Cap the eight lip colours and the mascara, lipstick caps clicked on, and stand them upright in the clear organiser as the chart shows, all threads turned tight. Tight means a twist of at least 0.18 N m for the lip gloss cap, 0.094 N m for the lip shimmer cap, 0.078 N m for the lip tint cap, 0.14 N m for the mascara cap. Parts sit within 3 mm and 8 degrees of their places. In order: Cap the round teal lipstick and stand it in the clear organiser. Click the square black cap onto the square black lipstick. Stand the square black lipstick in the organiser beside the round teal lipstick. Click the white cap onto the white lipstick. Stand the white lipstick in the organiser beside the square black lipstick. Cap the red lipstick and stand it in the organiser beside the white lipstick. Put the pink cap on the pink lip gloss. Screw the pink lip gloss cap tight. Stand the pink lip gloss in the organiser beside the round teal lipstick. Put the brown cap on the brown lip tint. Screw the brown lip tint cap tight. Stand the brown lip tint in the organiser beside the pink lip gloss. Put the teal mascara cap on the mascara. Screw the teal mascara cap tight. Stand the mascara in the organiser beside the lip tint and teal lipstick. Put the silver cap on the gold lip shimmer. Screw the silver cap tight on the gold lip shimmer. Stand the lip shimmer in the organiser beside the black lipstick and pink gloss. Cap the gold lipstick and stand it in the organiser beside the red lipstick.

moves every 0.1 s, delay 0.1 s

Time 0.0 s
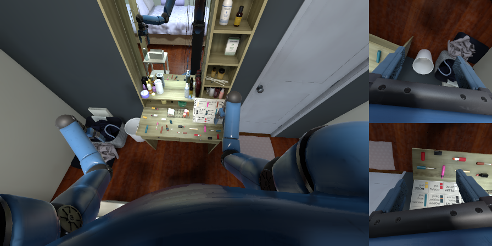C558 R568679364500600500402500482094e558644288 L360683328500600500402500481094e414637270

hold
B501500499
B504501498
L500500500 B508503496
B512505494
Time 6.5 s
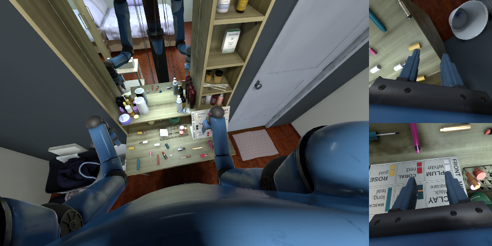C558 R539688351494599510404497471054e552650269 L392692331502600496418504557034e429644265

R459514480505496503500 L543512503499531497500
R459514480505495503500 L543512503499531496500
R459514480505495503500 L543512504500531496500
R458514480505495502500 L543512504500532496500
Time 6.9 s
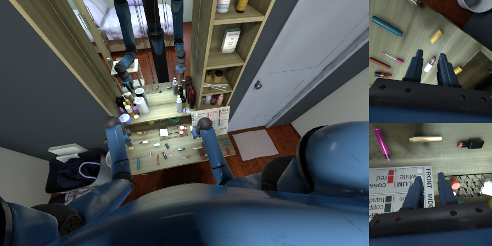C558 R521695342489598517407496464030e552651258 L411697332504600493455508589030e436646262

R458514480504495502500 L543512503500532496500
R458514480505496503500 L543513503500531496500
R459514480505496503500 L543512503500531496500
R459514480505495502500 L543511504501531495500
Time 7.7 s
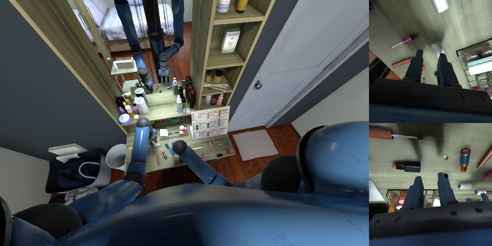C558 R484707324481593530413499451030e554651252 L450708335507599488550507586030e446647262

R467511485504496502500 L538510503501527495500
R473508487503497501500 L532508503501523496500
R480506490502498501500 L524507502501517496500
R485504494501498501500 L516505502500512497500
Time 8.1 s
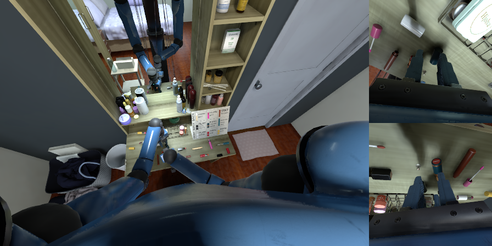C558 R470712317478591535415500447030e551651254 L466713336508599486580502560030e451645266

R493502497 L508502501
L502500500
R500500500 L500500499501500500500
hold
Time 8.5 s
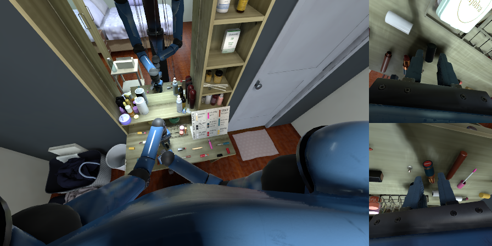C558 R467713316477591535416500446030e550651255 L469714337509598485584500554030e452645267

R500499500501500500500 L500499500500500500500
hold
R500500500
R500501500 L500501500
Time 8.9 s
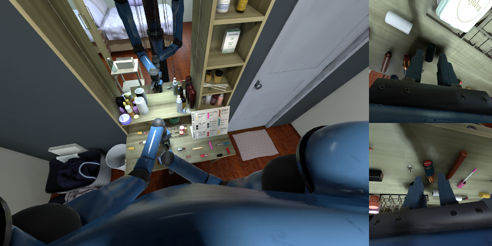C558 R467713316477591536416500446030e550651255 L469714337509599485584500554030e452645267

R500505500 L499505500
R501510500499501500500 L499509500500501500500
R501512500 L500512499
R500512500 L500512500
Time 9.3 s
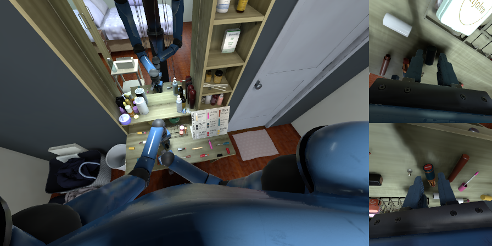C558 R468716316478591535416500446030e549651255 L468717337509599485585500553030e452645268

R500510500 L500510500
R500507500 L500506500
L500503500
hold
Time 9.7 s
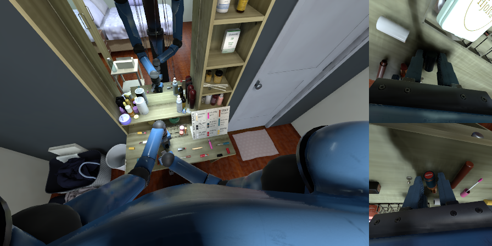C558 R467720316478591535416500446030e549651256 L469721337509599485585500553030e452644268

hold
R500500500500500500470 L500499500499500500470
hold
hold
L500500500
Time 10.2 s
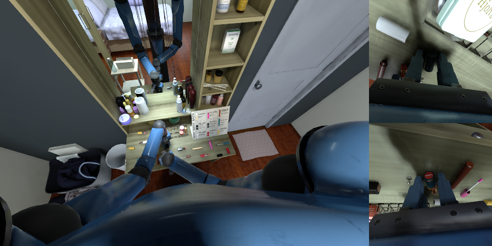C558 R467720316477591535416500446030e548651256 L468721337509598484585501553030e452644269

hold
hold
hold
hold
L500492500
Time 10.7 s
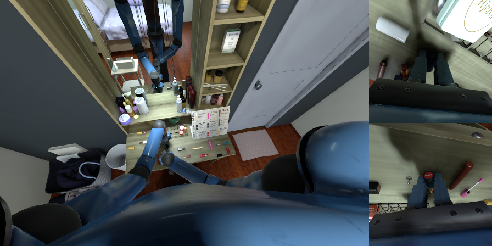C558 R467720316477591535416500446018e548651256 L468721337509598484585501553019e452644269

R500498499 L499483500501500500500
R501491499 L498477501504498499500
R502483499500499501500 L496474503508496499500
R503479500498496504500 L492475503514493498500
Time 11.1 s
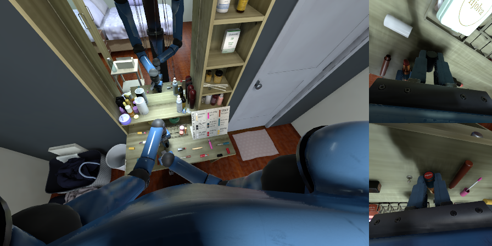C558 R468718316477591535416500446018e549651255 L468714337510599488584499554019e452645266

R505478502497493508500 L490476503520490497500
R506482507496490512500 L490476502523488495500
R506487511495487514500 L490476502524488494500
R505489513495487515500 L491479503521490495500
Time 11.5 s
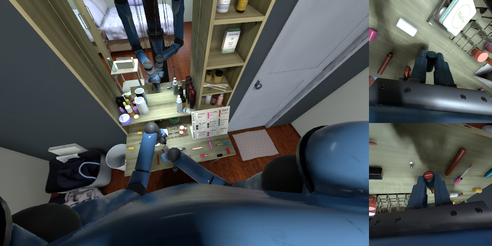C558 R470709317464589528422488438018e554651252 L464703339514598517575479562019e449650249

R505490513496487516500 L492483503517492495500
R506491513497487517500 L494487502513494496500
R506490513498488517500 L496491501509496497500
R505489512499489516500 L498495501505498498500
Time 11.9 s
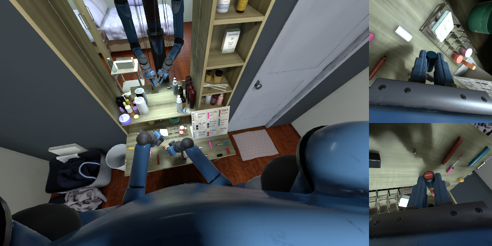C558 R472705323439578512442466426018e554651251 L461695339517588544565457563019e447651234

R504490510499491515500
R503492508499493512500
R503495506500495508500
R502497503500497504500
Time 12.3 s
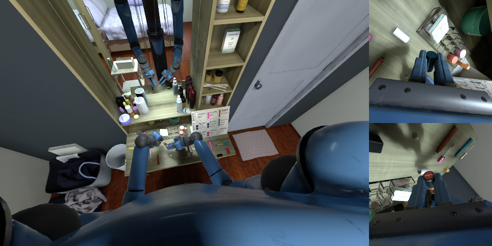C558 R474701328422562501462454420018e552651255 L460694340518586548563453562019e447651232

hold
hold
hold
hold
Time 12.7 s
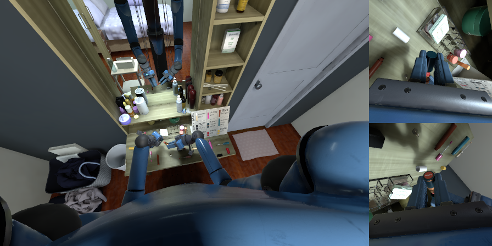C558 R475700329420559499466453419018e552651256 L460694340518586548563453562019e447651232

L502501499499499500500
L504502498498499500500
L507503495
L510504493
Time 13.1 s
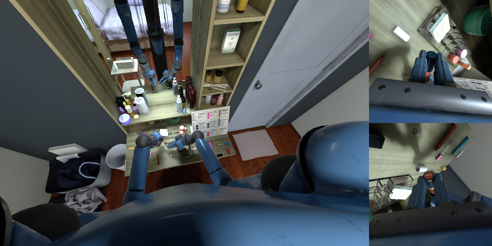C558 R475700329420560499466453419018e552651256 L461694339517587547562454563019e447651232

L511504492
L511504492
L511504493500501499500
R500500500501500501500 L510504493
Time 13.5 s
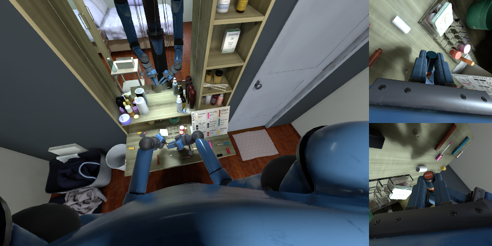C558 R475700329420560499466453419018e552651256 L466696336517587546562454563019e447651230

L509504493499501499500
R498498501501501501500 L510504493
L510504493498501498500
R495497504501501502500 L510503494
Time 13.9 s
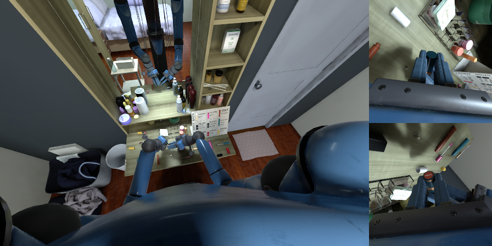C558 R476700328420560499466453419018e552651255 L468698334517587547563454563019e446651228

L509503495
L507503496
L502501498
R492496505501500501500 L498498501499501498500
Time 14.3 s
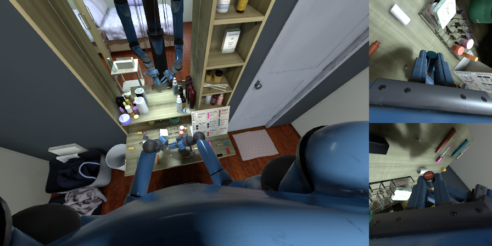C558 R477701327420560499466453419018e552651254 L469698334517587547563454563019e446651228

L495498503499500499500
L495498503
L496498502
hold
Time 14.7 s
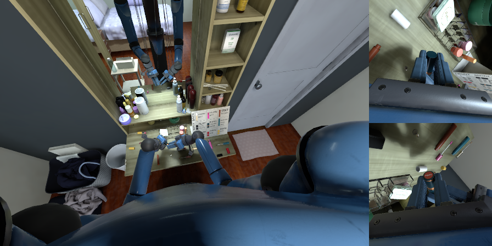C558 R475700329420559500465453419018e552651256 L467697335518587546563454563019e446651229

hold
R500500500500500500500
hold
hold
hold
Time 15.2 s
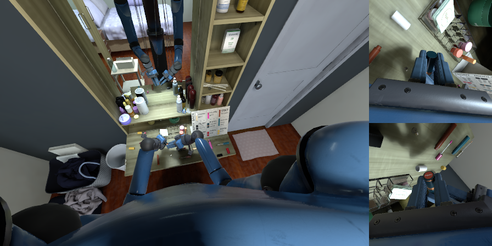C558 R474700329420560499465453419018e552651256 L467697335518587546563454563019e446651229

R501500499500500500511 L500499500
hold
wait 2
R500500500501500501500
hold
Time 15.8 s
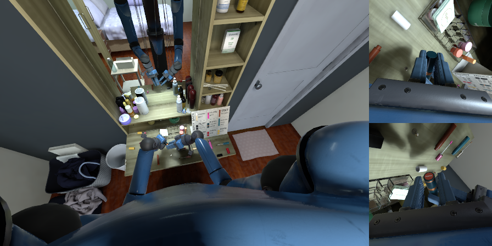C558 R474700329420560499465452419029e552651256 L467697335518587546562454563019e446651229

R500499500
hold
hold
R508495500
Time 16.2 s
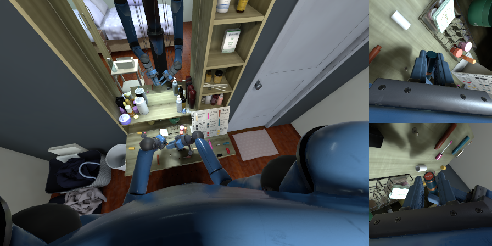C558 R474700329419559500466453419029e552651256 L467697335518587546562454563019e446651229

R517490499 L500500500501500501500
R528489498502498498500 L502499504504501503500
R538491497504496496500 L504497508507503505500
R548500495507493494500 L505496512511504509500
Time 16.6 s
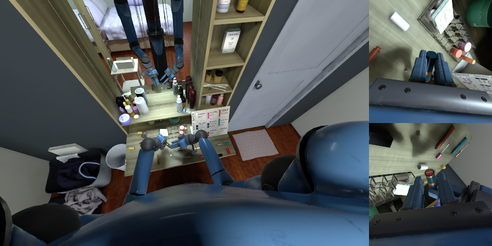C558 R482696328420560500466454418029e553651253 L467697336517586548564453561019e446651229

R555509494509490492500 L507495516515505512500
R558513493510489490500 L508493521518506516500
R559514492510488489500 L509492524519506518500
R559515492510487489500 L510491524520505519500
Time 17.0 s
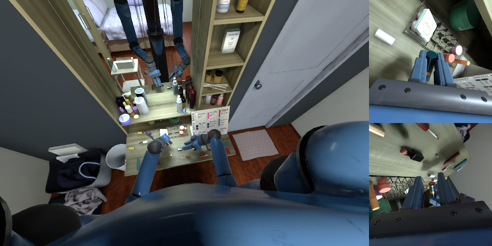C558 R505699326428569498473469409029e553651248 L470695343506576565577455546019e446651228

R560515493509487490500 L510491523519505519500
R560514493509487490500 L510491521518504519500
R560514493508486490500 L509491520516503518500
R560514492507486489500 L508491518515502517500
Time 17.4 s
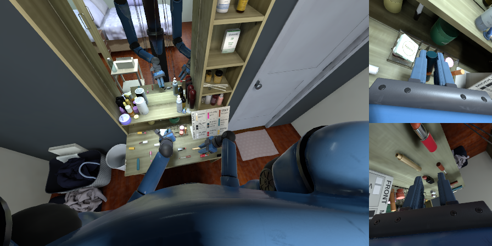C558 R532705323439579496488486402029e552651247 L474691354492554584591469529019e446651232

R558513493507486489500 L507492517514502516500
R552512493506487491500 L507495515512501516500
R545510494505489492500 L506498514511500515500
R534508496503491494500 L505503512509500512500
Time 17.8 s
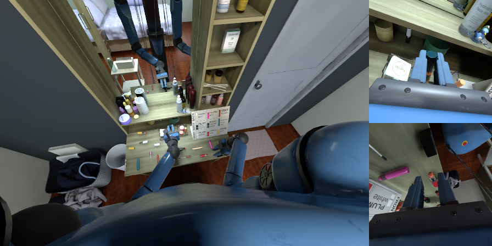C558 R556710319452587494507497400029e552651250 L478688361483532593597488521019e450651238

R523506497502494496500 L504507508507500509500
R512503499501497497500 L502510505504500505500
L501511502502500502500
L500507500
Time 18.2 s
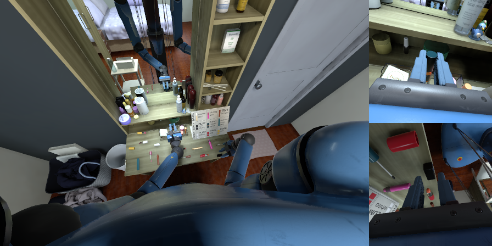C558 R567713318458590493516500401029e552651253 L480691365480519596598500521019e454650245

R500499500
hold
hold
R500504500500499500500 L499507500
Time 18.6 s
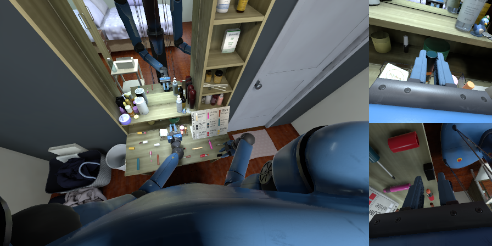C558 R567713318458591493516500401029e553651253 L480693366480519596598500521019e455650246

R500507500 L499514501500500501500
R499509500500499500500 L499517501
R499510500 L500517500499500500500
R500509500 L500516500
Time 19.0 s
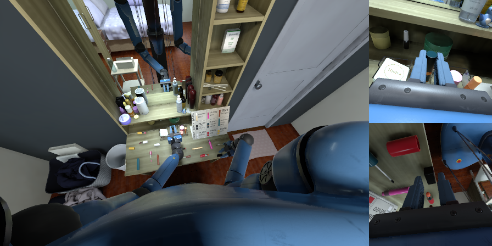C558 R567716318458591492518500402029e553651253 L480699366479519596598501521019e456650248

R500508500 L500515500
R500506500 L500512500
R500504500 L500508499
L500504500
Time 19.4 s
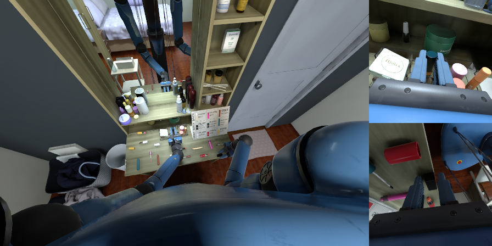C558 R567719318458591492518500402029e553651254 L480705366479519596598501521019e458649252

hold
hold
R500500500
R500500500500500500471 L500501500500500500510
L500501500500500500509
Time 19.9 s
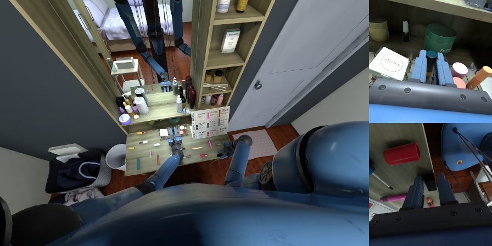C558 R567720318459591492518500402029e553651254 L480705366479519596598501521019e459649253

hold
hold
hold
hold
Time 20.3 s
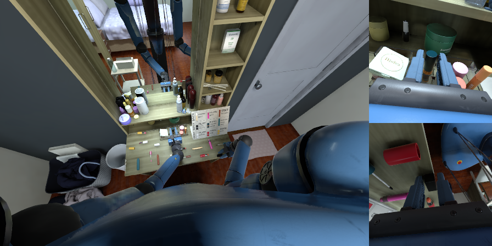C558 R567720318459591492518500402020e553651254 L480706366479519596598501521028e459649253

hold
hold
R500495500 L502498490
R500489500 L504496480499500499500
R501484500 L505497475497500494500
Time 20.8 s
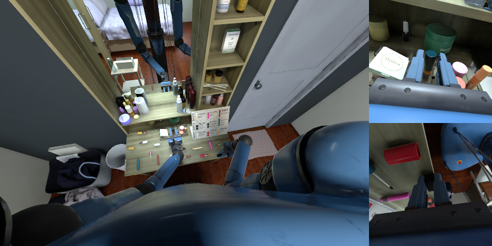C558 R567719318459591492518500402017e553651254 L480705364480519596598501521028e458649251

R501480502501500501500 L506498475495499488500
R492479506504500501500 L505501480491498481500
R481480510507500501500 L505505486488497476500
R472482512509500501500 L506506489487496475500
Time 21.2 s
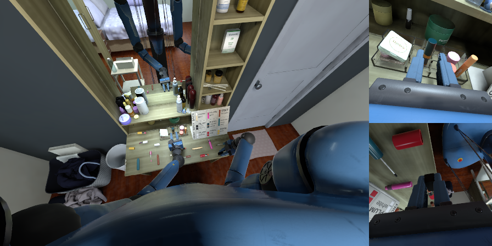C558 R566711320458591495518503402017e552651253 L482705354483531593596485523028e452651241

R467482513510501501500 L506505490486495475500
R466482512511500500500 L505505489485494474500
R466482508512499499500 L506506488485493474500
R465482504513497498500 L506506488484491475500
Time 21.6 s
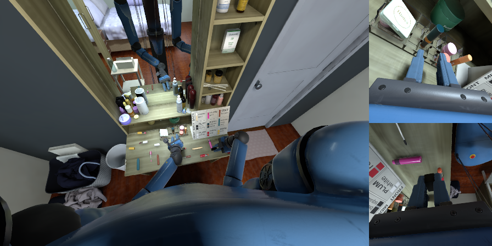C558 R553703325458590508518517403017e550651245 L485707349493555583582456536028e448651235

R466482500513496497500 L507505488482490476500
R467482497513495496500 L507505487481489476500
R468482494512494495500 L507505487481488477500
R471483493511494495500 L507504487481487478500
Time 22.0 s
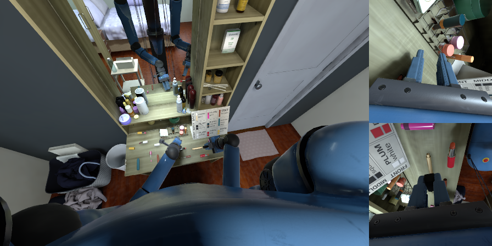C558 R537695325462589524525534409017e551649232 L488710344506575566554442561028e448651235

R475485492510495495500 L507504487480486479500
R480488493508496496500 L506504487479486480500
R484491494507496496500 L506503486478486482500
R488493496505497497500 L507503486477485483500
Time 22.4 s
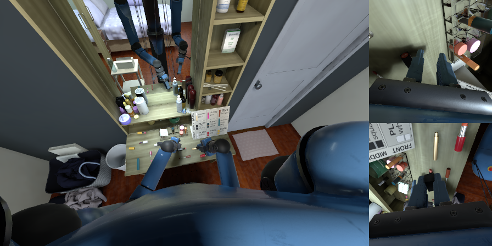C558 R526688322467588534534545418017e558646224 L490712338521587544521452585028e449651238

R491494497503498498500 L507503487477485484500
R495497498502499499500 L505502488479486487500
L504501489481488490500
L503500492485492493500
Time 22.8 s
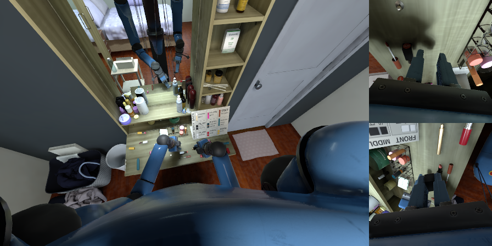C558 R522686320469587538539549422017e562645222 L493713332536591520491482598028e450651244

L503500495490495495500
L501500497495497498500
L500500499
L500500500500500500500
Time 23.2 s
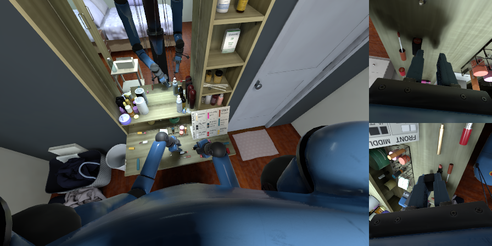C558 R522686320469587539539549422017e562645222 L494713329542590508481500598028e451650247

hold
L501500499
L504500493
L507500487
L508499485
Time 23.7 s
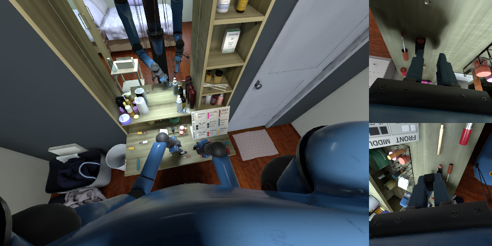C558 R522686320469587538539549422017e562645221 L496713327542591508481500598028e450650246

L507499486
L504500492
hold
L500500500
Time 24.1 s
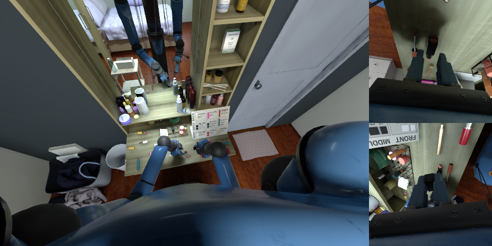C558 R522686321469587539539549422017e562645222 L498713323542591508481500598028e450651242

hold
L500500500
L500504499499501500500
L499509499
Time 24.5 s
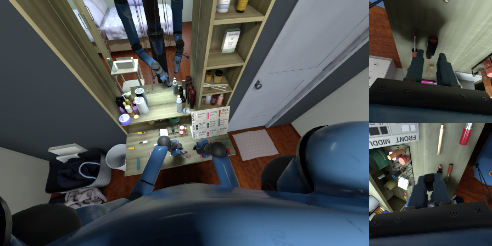C558 R522686320469587539539549422017e562645222 L498713323542591508481500598028e450651242

L499512500
L500512500
L500510500
L500507500
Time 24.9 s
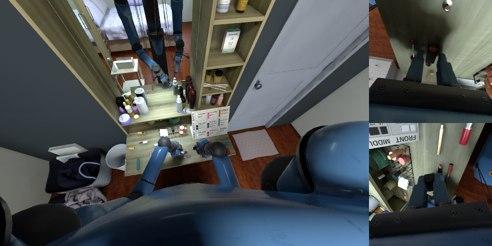C558 R522686320469587539539549422017e562645222 L498718322542591507482501598028e450651243

hold
hold
L500500500500500500472
hold
hold
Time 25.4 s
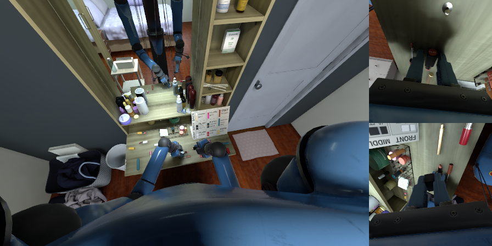C558 R522686320469587539539549422017e562645222 L498720322542591507482501598028e450651243

hold
hold
hold
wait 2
R497501500503499498500 L499490500
